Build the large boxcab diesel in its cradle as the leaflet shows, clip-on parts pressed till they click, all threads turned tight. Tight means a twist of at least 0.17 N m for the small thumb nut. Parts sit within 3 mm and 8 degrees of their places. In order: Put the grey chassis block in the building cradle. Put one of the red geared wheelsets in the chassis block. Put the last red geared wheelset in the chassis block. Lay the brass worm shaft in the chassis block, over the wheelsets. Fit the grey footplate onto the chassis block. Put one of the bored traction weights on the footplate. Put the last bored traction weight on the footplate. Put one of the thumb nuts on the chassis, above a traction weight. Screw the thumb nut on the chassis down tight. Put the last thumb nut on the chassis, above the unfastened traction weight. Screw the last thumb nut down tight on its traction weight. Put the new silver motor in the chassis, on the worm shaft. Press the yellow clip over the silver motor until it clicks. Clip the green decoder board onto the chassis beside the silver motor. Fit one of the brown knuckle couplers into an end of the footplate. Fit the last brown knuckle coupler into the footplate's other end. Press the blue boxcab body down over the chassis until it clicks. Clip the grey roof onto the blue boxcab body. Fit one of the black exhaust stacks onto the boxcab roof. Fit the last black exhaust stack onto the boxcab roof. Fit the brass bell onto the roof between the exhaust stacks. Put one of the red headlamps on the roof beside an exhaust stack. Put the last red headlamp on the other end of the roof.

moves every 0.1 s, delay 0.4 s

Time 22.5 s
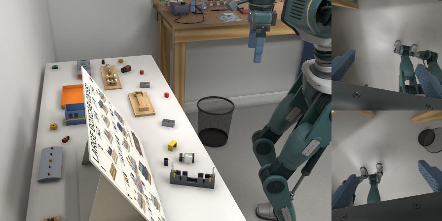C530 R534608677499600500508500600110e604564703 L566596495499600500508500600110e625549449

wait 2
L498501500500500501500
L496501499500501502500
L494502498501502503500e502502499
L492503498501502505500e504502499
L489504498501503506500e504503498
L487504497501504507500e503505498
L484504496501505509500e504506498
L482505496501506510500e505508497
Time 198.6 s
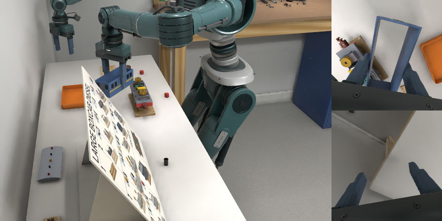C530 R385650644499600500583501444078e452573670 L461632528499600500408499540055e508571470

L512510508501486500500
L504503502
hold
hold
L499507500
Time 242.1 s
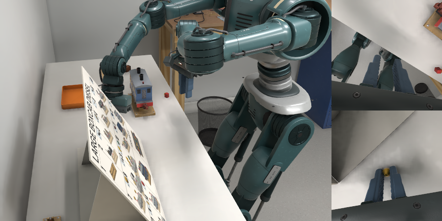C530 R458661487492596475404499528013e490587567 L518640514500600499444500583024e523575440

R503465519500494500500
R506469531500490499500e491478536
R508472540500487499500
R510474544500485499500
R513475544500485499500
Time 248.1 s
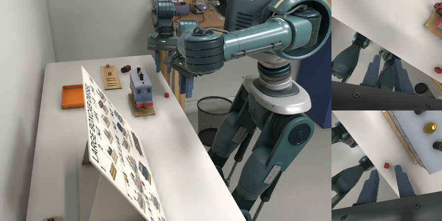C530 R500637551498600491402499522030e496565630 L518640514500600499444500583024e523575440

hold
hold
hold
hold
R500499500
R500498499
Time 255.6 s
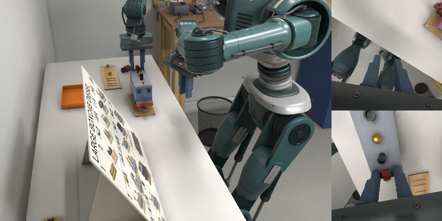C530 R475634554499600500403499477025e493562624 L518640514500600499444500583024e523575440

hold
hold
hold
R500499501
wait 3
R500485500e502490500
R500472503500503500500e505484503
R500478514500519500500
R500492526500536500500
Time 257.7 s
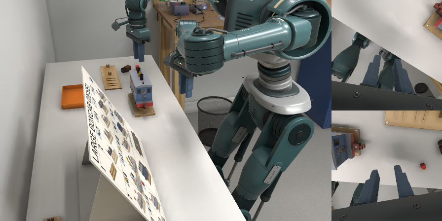C530 R475636582500600500456500590028e508562645 L518639514500600500444500583024e523575440

R500519536501550501500
R500518533501547501500
R500511520500529500500
hold
hold
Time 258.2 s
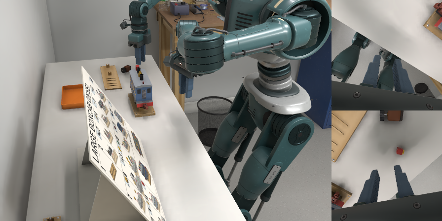C530 R475646602499600500549501587028e521569656 L518640514500600500444500583024e523575440

hold
R500500500
hold
R500500499499488499500e498497498
R500500498497468496500
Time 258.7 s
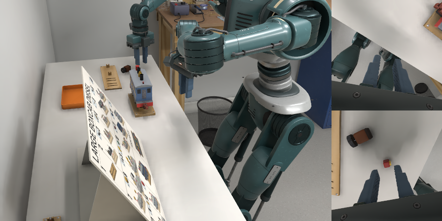C530 R475650609499600500576501565028e526572660 L518640514500600500444500583024e523575440

R500499498496454493500
R501499499497449492500
R501499499498448491500e483495489 Le500500499
R500499500500448491500
R499499501501448492500
R500500502503449492500e481495485
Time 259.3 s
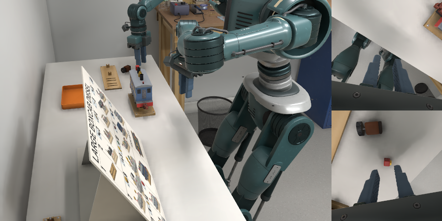C530 R475650609506600498543500590028e524571659 L518640514500600499444500583024e523575440

R499500502503461494500
R499499501502481497500
hold
hold
R500514500
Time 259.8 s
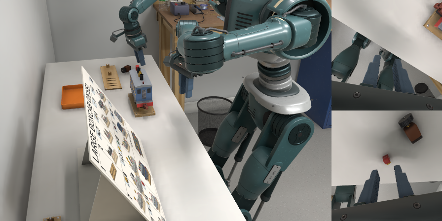C530 R475650609519597512448499585028e514569652 L518640514500600499444500583024e523575440

R500527500
R500527500
R500520500e497510499
R500510500e500507501
R500503500e500502501
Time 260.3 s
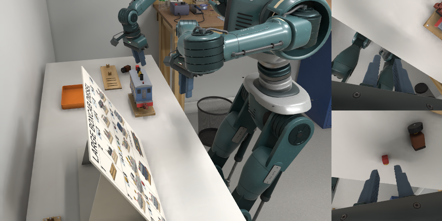C530 R475652609519597518435499576028e512569650 L518639514500600499444500583024e523575440

Re500500501
R500500500500500500472
hold
hold
hold
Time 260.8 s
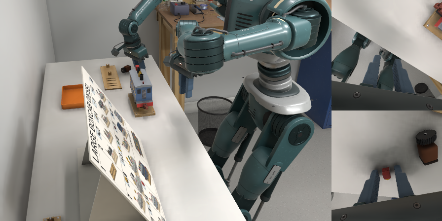C530 R475661609519597517435499576028e510573648 L518640514500600499444500583024e523575440

hold
hold
hold
hold
R500487500
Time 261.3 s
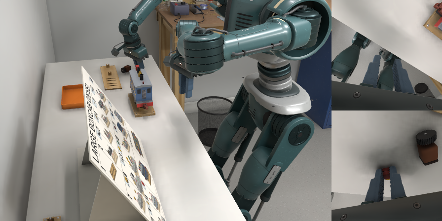C530 R475661609519597517435499576012e510573648 L518640514500600499444500583024e523575440

R500474498500501500500
R502468489500505500500
R504467477500509500500
R505470463500515500500
R506474453500521500500
R507477448500528499500e480488478
R508477447500534499500
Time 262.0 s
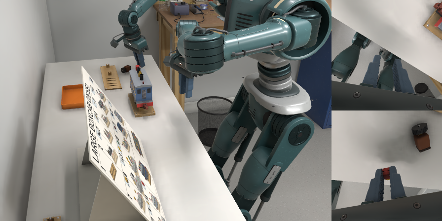C530 R476650606519597516439499579012e512571650 L518640514500600499444500583024e523575440

R508477447500539500500
R509477447499543500500
R509477447499547500500
R508478447500548500500e490484481
R506480446500548500500
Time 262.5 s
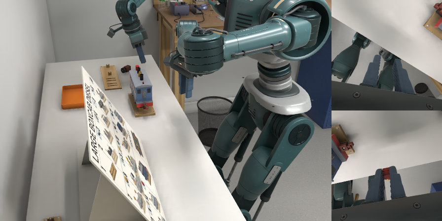C530 R480636579525597505485499599012e503565640 L518640514500600499444500583024e523575440

R503485444500547500500
R500494444499544500500
R496502447499539501500
R495512456500531501500e488492463
R495519467500523500500
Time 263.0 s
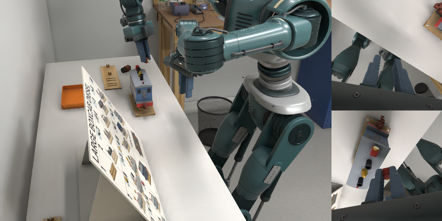C530 R484624549518597483567500574012e497558630 L518640514500600499444500583024e523575440

R496514482499512500500
hold
hold
hold
R500503500
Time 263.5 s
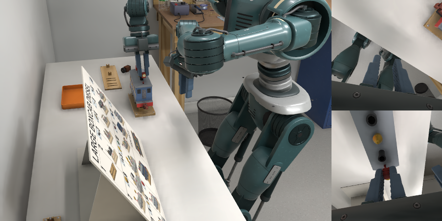C530 R482628525506597475597500524012e490554611 L518640514500600499444500583024e523575440

R500506500
R500507501
R500507501
R500507500
R500507500
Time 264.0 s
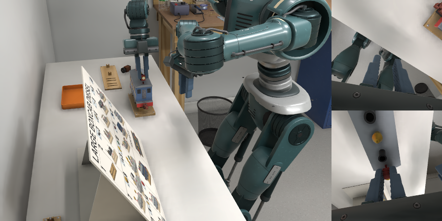C530 R482629524505597475597501523012e489555610 L518640514500600499444500583024e523575440

hold
hold
hold
R500502501501500500513
hold
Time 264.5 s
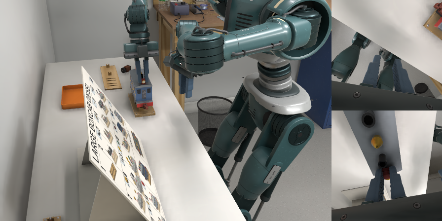C530 R482632524505597474597501523012e489557609 L518639514500600499444500583024e523575440

hold
hold
R500499500
hold
hold
hold
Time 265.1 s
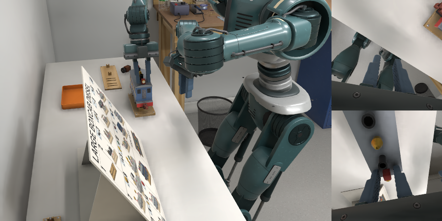C530 R482633525505597475597501523025e489557609 L518640514500600499444500583024e523575440

R496491507500500500525
R492482514500498500540
R494475517500490500540
R498471516500480500540
R503463504500473500540e504487501
R507456492501469500532e500484486
R508453484501467500500e498485478
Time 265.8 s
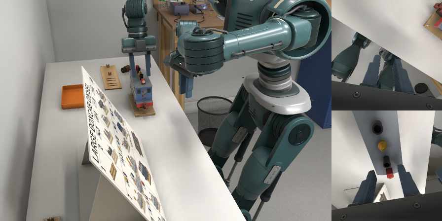C530 R480628529506597476596501527044e490555612 L518640514500600499444500583024e523575440

R507456484500469500500
R504473490500481500500
R501492497
hold
R500501500500500500500
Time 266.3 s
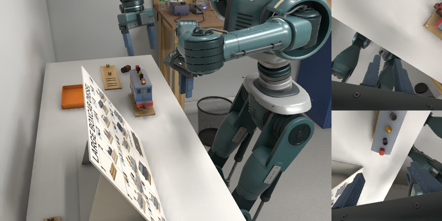C530 R483605527517597483568501573089e491549611 L518640514500600499444500583024e523575440

hold
hold
hold
hold
hold
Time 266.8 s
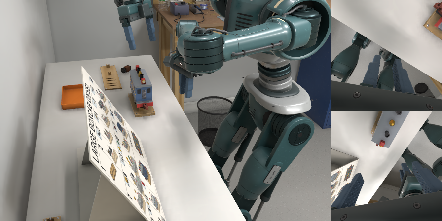C530 R483600525519597485560500580089e491547606 L518640514500600499444500583024e523575440

hold
hold
hold
hold
hold
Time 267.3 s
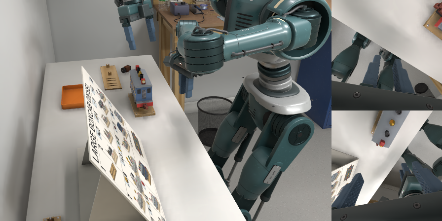C530 R483600525519597485560500580089e491547606 L518640514500600499444500583024e523575440

hold
hold
hold
hold
hold
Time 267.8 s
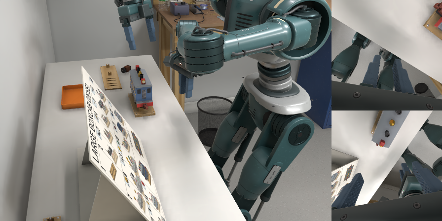C530 R483600525519597485560500580089e491547606 L518640514500600499444500583024e523575440

done
